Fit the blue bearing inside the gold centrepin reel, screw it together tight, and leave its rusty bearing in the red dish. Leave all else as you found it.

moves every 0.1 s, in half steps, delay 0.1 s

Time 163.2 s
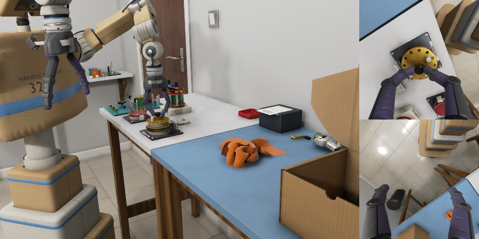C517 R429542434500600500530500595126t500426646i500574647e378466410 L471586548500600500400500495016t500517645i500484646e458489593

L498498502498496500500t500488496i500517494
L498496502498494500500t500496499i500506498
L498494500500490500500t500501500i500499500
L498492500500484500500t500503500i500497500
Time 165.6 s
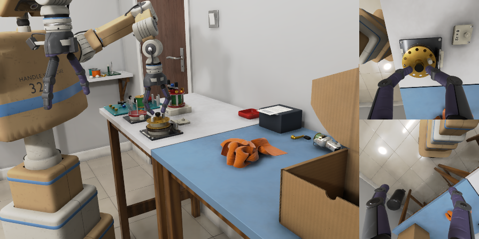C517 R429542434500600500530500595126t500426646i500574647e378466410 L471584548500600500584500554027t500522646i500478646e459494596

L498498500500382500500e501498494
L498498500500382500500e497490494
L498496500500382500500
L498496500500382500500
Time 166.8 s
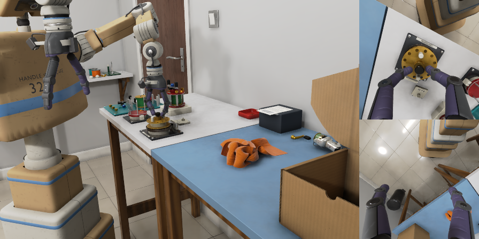C517 R429542434500600500530500595126t500426646i500574647e378466410 L471586548500600500417500556027t500522646i500478646e460495596

hold
L496498502500502500500t500494500i500504501
L496498502498504500500
L498498502498506500500t500494500i500505500
L498496500500510500500t500499500i500506500
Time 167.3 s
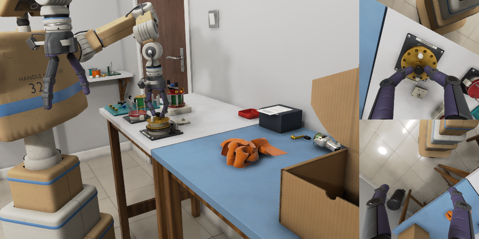C517 R429542434500600500530500595126t500426646i500574647e378466410 L471586548500600500418500557020t500518647i500481647e460496596

L498496500500518500500t500495498i500507498
L498498500500532500500t500486494i500519492
L498498500500564500500t500477489i500530484
L498498500500596500500t500475487i500533481e497490492
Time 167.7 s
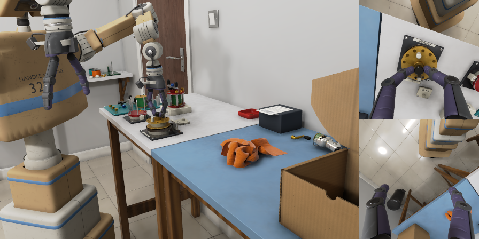C517 R429542434500600500530500595126t500426646i500574647e378466410 L471586548500600500429500571016t500516646i500484647e460496597

L498496500500614500500i500533482
L498496500500618500500t500476488
L498496500500618500500e497488492
L498496500500618500500
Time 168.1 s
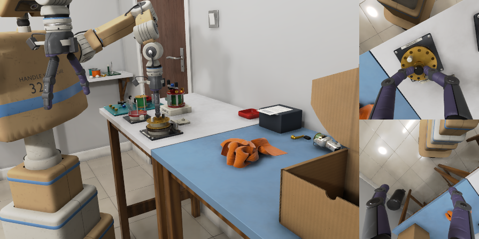C517 R429542434500600500530500595126t500426646i500574647e378466410 L471586548500600500501500600015t500516646i500484646e459494596

L498496500500618498500
L498496500500618498500
L498496500500622500500e497490492
L498496500500618500500
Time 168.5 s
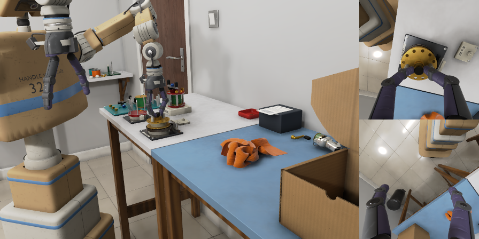C517 R429542434500600500530500595126t500426646i500574647e378466410 L471586548500600500575500566015t500516646i500484646e459492595

L498496500500618500500e502502498
L496496500500618500500
L496496500500620500500
L496496500500620498500
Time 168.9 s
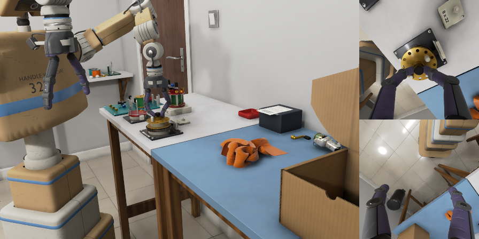C517 R429542434500600500530500595126t500426646i500574647e378466410 L471587548500600500599500489015t500516646i500484646e459491595

L496496500500620500500e502504498
L496496500500618500500
L498496500500618500500
L498496502500618500500
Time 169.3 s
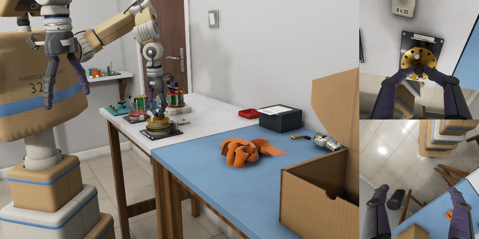C517 R429542434500600500530500595126t500426646i500574647e378466410 L471587548500600500557500418015t500516646i500484646e459491594

L496496502500618500500e502504500
L498496502500618500500
L498496502500618500500
L498496502500618500500
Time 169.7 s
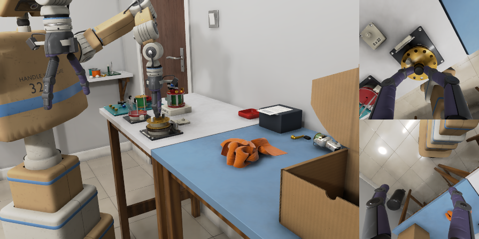C517 R429542434500600500530500595126t500426646i500574647e378466410 L471587548500600500477500403015t500516646i500484646e459491594

L498496502500618500500e502504500
L498496502500618500500
L498498502500610500500
L498496500500598500500
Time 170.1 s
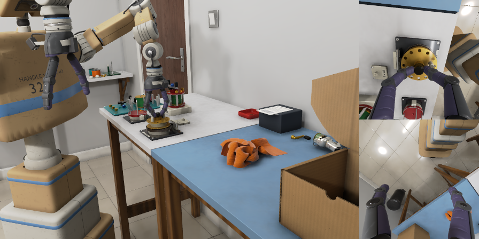C517 R429542434500600500530500595126t500426646i500574647e378466410 L471587548500600500413500451015t500516646i500484646e458491594

L498496500500572500500
L498496502498548500500
L498496502498524500500
L498496500500508500500
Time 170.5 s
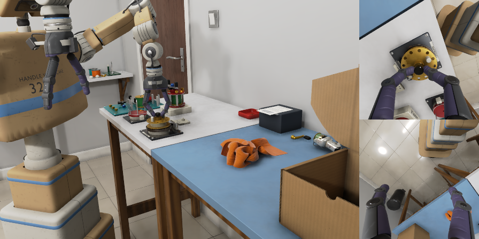C517 R429542434500600500530500595126t500426646i500574647e378466410 L471587548500600500400500495015t500516646i500484646e458490594

hold
hold
L498496502500498500500t500482492i500525488
L498494502500496500500t500494498i500509497
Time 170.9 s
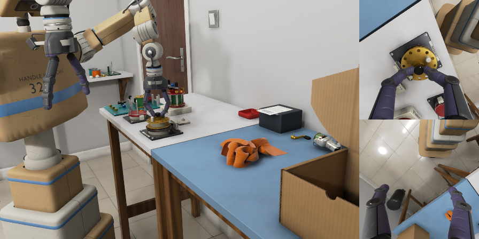C517 R429542434500600500530500595126t500426646i500574647e378466410 L471587548500600500400500496015t500516646i500484646e458490594

L498490500500492500500t500501500i500499500
L498486500500484500500t500503500i500497500
L498484500500464500500t500504500i500496500
L498486502500440500500
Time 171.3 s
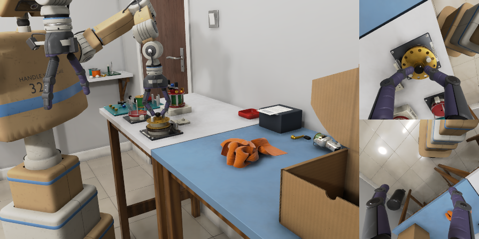C517 R429542434500600500530500595126t500426646i500574647e378466410 L471585548500600500401500487021t500519646i500481647e458490594

L498490502500414500500
L498494500500396500500t500502500e504506500
L498498500500384500500i500499500
L498498500500380500500
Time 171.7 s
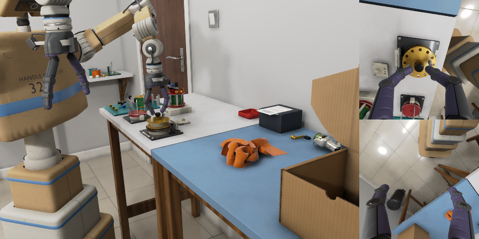C517 R429542434500600500530500595126t500426646i500574647e378466410 L471584548500600500428500431026t500522646i500479647e458490595

L498498502500380500500
L498496500500384500500e504508498
L498498502500382500500
L498498500500382500500
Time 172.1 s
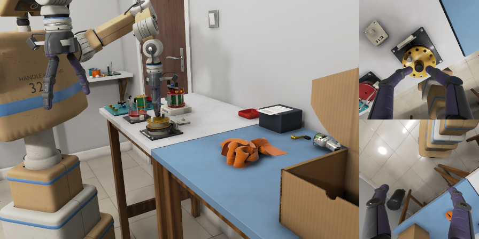C517 R429542434500600500530500595126t500426646i500574647e378466410 L471584548500600500503500400027t500522646i500478647e459493596

L496498500500382500500
L498498500502382500500e504508496
L498498502502380500500
L498496500500382500500e500502496
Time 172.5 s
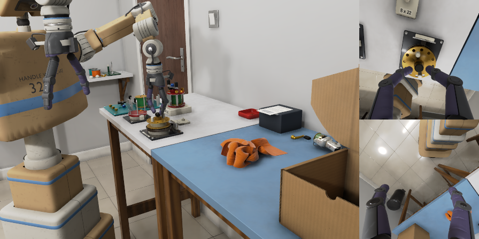C517 R429542434500600500530500595126t500426646i500574647e378466410 L471584548500600500576500435027t500522646i500478647e460495597

L498496500500382500500e498492496
L498498500500382500500
L498498500500382500500e502502498
L496498502500380500500
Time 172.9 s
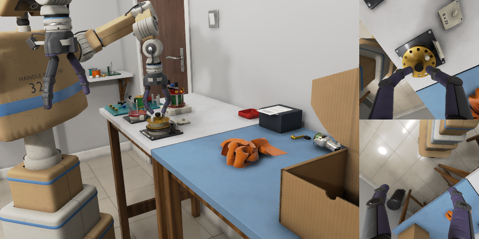C517 R429542434500600500530500595126t500426646i500574647e378466410 L471584548500600500599500513027t500522646i500478647e460494597

L498496502500380500500e498496496
L498498500500382500500
L498498500500384500500e500498496
L498498500500380500500
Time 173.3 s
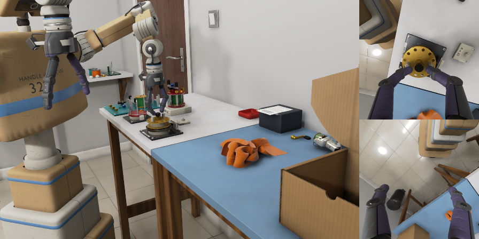C517 R429542434500600500530500595126t500426646i500574647e378466410 L471584548500600500556500583027t500522646i500478647e460494597

L498496500500380500500
L498498502500382500500e498496496
L498498502500384500500
L496498500500384500500e500498496
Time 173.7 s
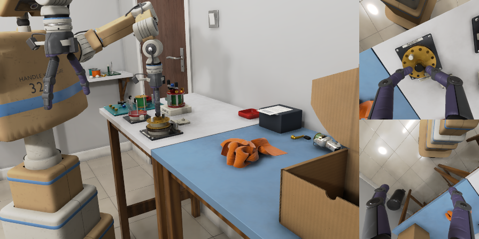C517 R429542434500600500530500595126t500426646i500574647e378466410 L471584548500600500476500597027t500522646i500478647e460495597

L496502500500400500500
L498506502500422500500
L498510502500452500500
L498510500500474500500
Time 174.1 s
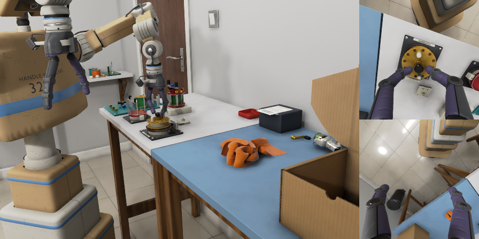C517 R429542434500600500530500595126t500426646i500574647e378466410 L471585548500600500422500563027t500522646i500478647e460496597

L498504500500488500500
hold
hold
L498498500500504500500t500495500i500505500
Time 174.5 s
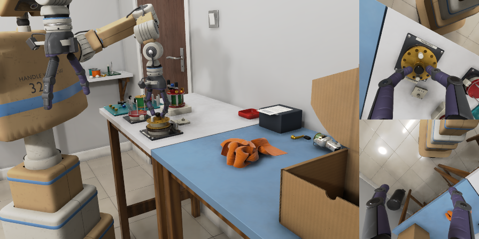C517 R429542434500600500530500595126t500426646i500574647e378466410 L471586548500600500417500556027t500522646i500478647e461497596

L498498500498506500500
L498498500498508498500t500495500i500505500
L498498500500510498500t500499500i500506500
L498496500500516500500t500495498i500507497
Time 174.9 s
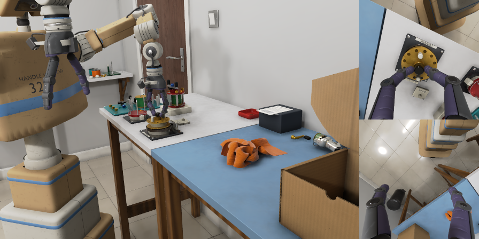C517 R429542434500600500530500595126t500426646i500574647e378466410 L471586548500600500420501560019t500518647i500482647e461497597

L498498500500530500500t500486494i500519491
L498498502500564500500t500478490i500530484e497490494
L498498502500596500500t500476488i500532482
L498496502500616500500
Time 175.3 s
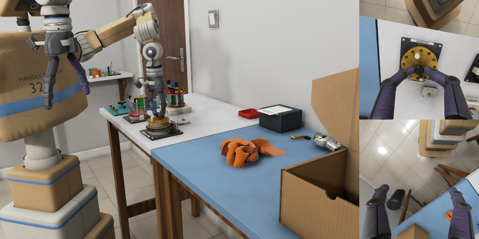C517 R429542434500600500530500595126t500426646i500574647e378466410 L471587548500600500443500582015t500517646i500485646e460496597

L498496500500620500500t500477489
L498496500500616498500e497488492
L498496500500618498500
L498496500500618500500
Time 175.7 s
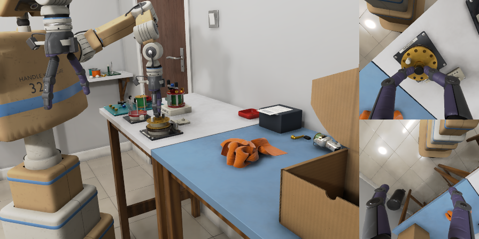C517 R429542434500600500530500595126t500426646i500574647e378466410 L471587548500600500522500597015t500516645i500484646e460494596

L498496500500620500500e497490492
L498496500500616500500
L498496500500620498500
L498496500500618498500e495488491
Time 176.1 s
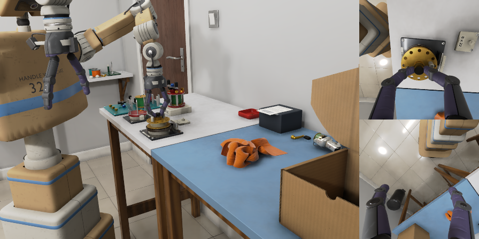C517 R429542434500600500530500595126t500426646i500574647e378466410 L471587548500600500588500548015t500516645i500484646e459492595

L498496500500618500500
L498496500500618500500e502504498
L498496500500620500500
L498496500500618498500
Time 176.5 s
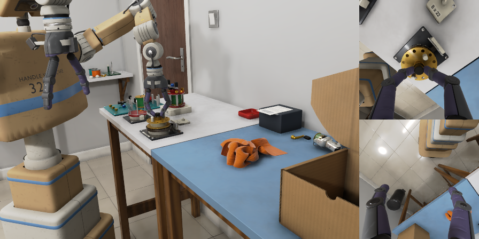C517 R429542434500600500530500595126t500426646i500574647e378466410 L471587548500600500595500468015t500516645i500484646e458491594

L496496500500618498500
L496496500500616500500e502504498
L498496500500618500500
L498496500500618500500
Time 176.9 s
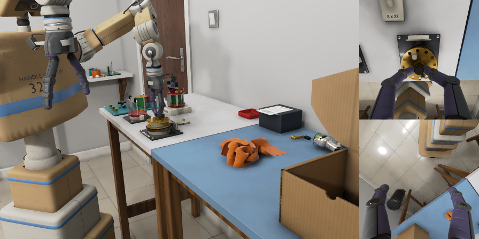C517 R429542434500600500530500595126t500426646i500574647e378466410 L471587548500600500540500408015t500516645i500484646e458491594

L496496500500620500500
L496496500500618500500e502504500
L498496500500616500500
L498496500500616500500
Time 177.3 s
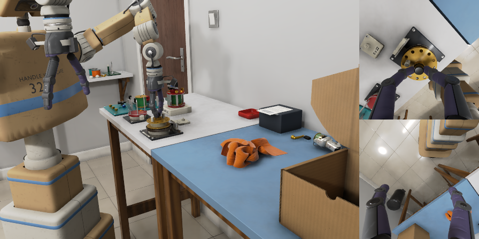C517 R429542434500600500530500595126t500426646i500574647e378466410 L471587548500600500459500409015t500516645i500484646e458491594

L498496500500618500500
L498498502500610500500
L498496502500596500500
L498496500500572500500
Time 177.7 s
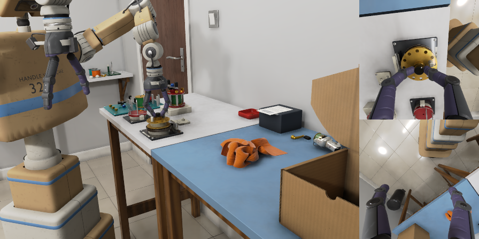C517 R429542434500600500530500595126t500426646i500574647e378466410 L471587548500600500406500466015t500516645i500484646e458490594

L498496500500548500500
L498496502498522500500
hold
L498496500500500500500
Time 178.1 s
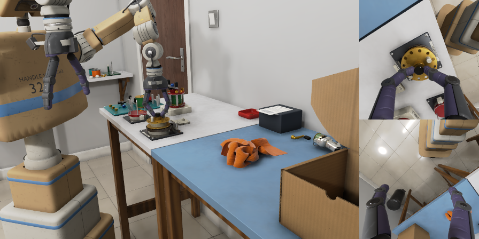C517 R429542434500600500530500595126t500426646i500574647e378466410 L471587548500600499400500495015t500516645i500484646e458489594

hold
hold
L498496502500498500500t500483492i500525488
L498494502500496500500t500494498i500509497
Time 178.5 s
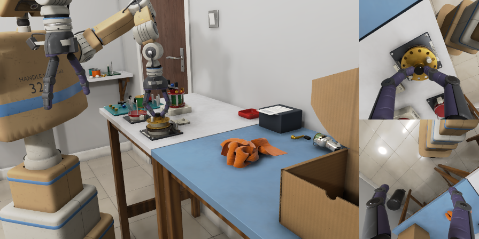C517 R429542434500600500530500595126t500426646i500574647e378466410 L471587548500600500400500494015t500516645i500484646e458489594

L498490500500492500500t500501500i500499500
L498486500500484500500t500503500i500497500
L498482500500464500500t500503500i500497500
L498484500500440500500e498494500
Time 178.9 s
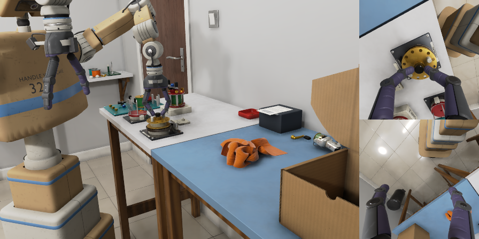C517 R429542434500600500530500595126t500426646i500574647e378466410 L471585548500600500401500486020t500519646i500482646e457489594

L498490500500414500500t500502500i500498500
L496496502500396500500i500498500
L496498502500384500500t500502500i500498500
L498498500500384500500
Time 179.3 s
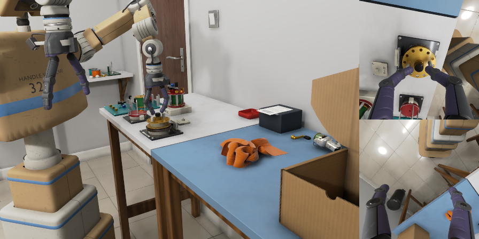C517 R429542434500600500530500595126t500426646i500574647e378466410 L471584548500600500428500430025t500521646i500480646e457489595

L498498500500380500500e504508498
L498498502500382500500
L498496502500382500500
L498496500500382500500
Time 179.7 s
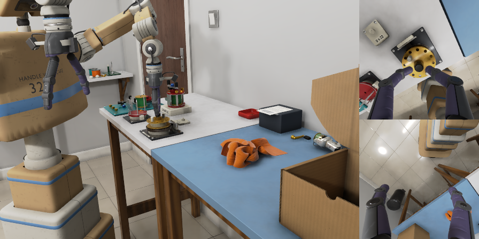C517 R429542434500600500530500595126t500426646i500574647e378466410 L471584548500600500505500400027t500522646i500479646e458491596

L498498500500382500500
L498498500500380500500e504508496
L498498502500384500500
L496498500500382500500
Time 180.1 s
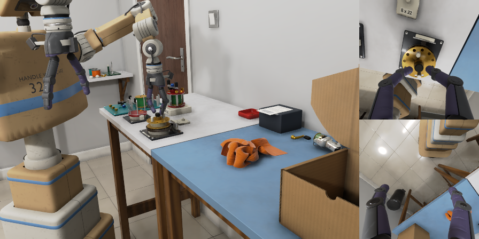C517 R429542434500600500530500595126t500426646i500574647e378466410 L471584548500600500578500437027t500522646i500479646e459494597

L496498500500382500500
L498496500500382500500e500500496
L498498500500382500500e497490494
L498498500500384500500
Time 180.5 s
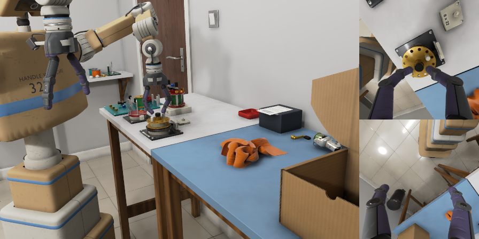C517 R429542434500600500530500595126t500426646i500574647e378466410 L471584548500600500599500515027t500522646i500479646e460495597

L498496502500380500500
L498498502500382502500e504506500
L498498500500380500500e500496496
L498498500500382500500e497490494
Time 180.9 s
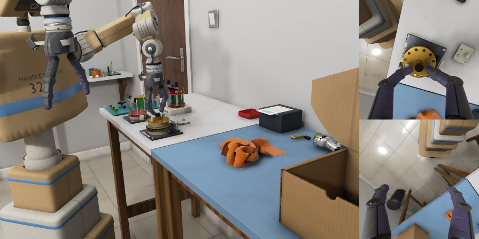C517 R429542434500600500530500595126t500426646i500574647e378466410 L471584548500600500555500584027t500522646i500479646e460495597

L498496500500382500500
L498496500500382500500
L498498502500382500500e506512501
L498498502498384500500e498494498
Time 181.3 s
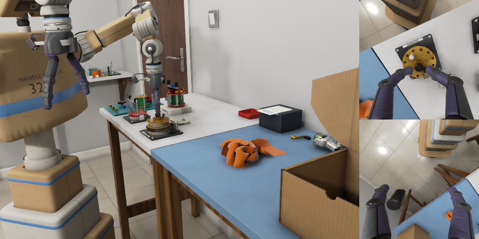C517 R429542434500600500530500595126t500426646i500574647e378466410 L471584548500600500475500597027t500522646i500479646e460495597

L498504502498400500500
L496508500500424500500
L498510500500450500500e505508494
L498510500500472500500
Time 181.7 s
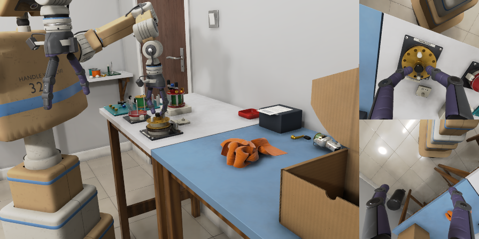C517 R429542434500600500530500595126t500426646i500574647e378466410 L471585548500600500422500562027t500522646i500479646e460495597

hold
hold
hold
L498498500500502500500t500496500i500505500
L498498500500504500500
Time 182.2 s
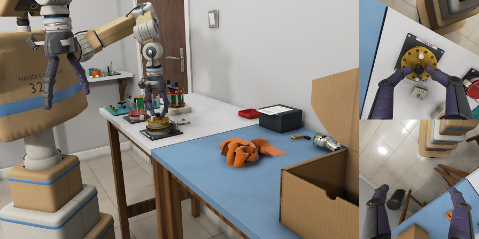C517 R429542434500600500530500595126t500426646i500574647e378466410 L471586548500600500417500556027t500522646i500479646e460496596

L498498500500506500500t500496500
L498496502500510500500t500496500i500505500
L498496502500518498500t500499500i500502500
L498498500500532498500t500491497i500514495
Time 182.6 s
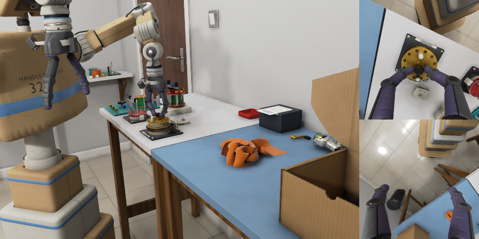C517 R429542434500600500530500595126t500426646i500574647e378466410 L471586548500600500421500561019t500518646i500482647e460496596

L498498500500564500500t500483492i500526487
L498498500500596500500t500477489i500533481e497490492
L498496500500614500500t500478489i500532482
L498496500500618500500t500477489i500532482
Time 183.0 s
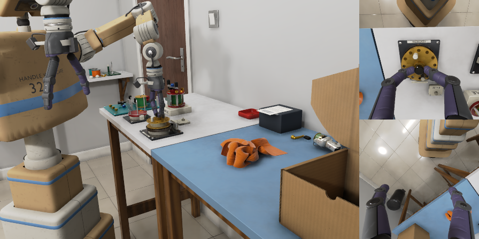C517 R429542434500600500530500595126t500426646i500574647e378466410 L471587548500600500460500592015t500517645i500485646e460495596

L498496502500620500500
L498496502500618500500e497488494
L498496500500618500500
L498496500500620498500
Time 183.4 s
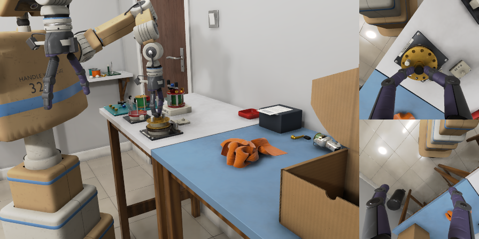C517 R429542434500600500530500595126t500426646i500574647e378466410 L471587548500600500542500591015t500516645i500485646e459493595

L498496500500618498500e495488491
L498496500500620500500
L498496500500620500500e502504498
L498496500500620500500
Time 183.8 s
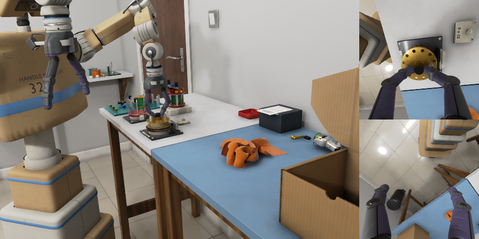C517 R429542434500600500530500595126t500426646i500574647e378466410 L471587548500600500595500530015t500516645i500485646e458490594

L498496500500620498500
L498496500500618498500
L498496500500618500500e502504498
L498496500500620500500
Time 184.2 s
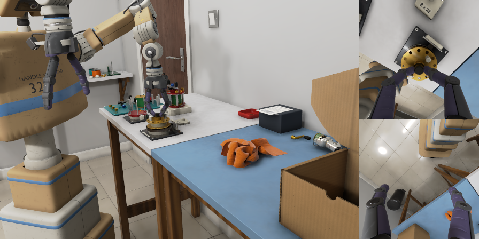C517 R429542434500600500530500595126t500426646i500574647e378466410 L471587548500600500586500449015t500516645i500485646e458491594

L498496500500618500500
L498496500500618500500
L498496500500618500500e502504500
L498496500500620500500
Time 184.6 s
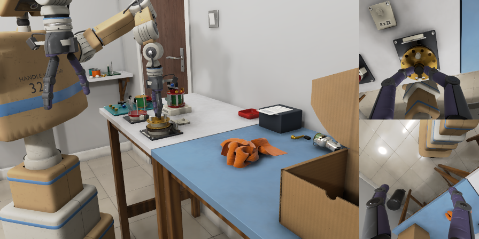C517 R429542434500600500530500595126t500426646i500574647e378466410 L471587548500600500519500402015t500516645i500485646e458491594

L498496500500618500500
L498496500500618498500
L496496500498620500500e502506502
L498496500500616500500
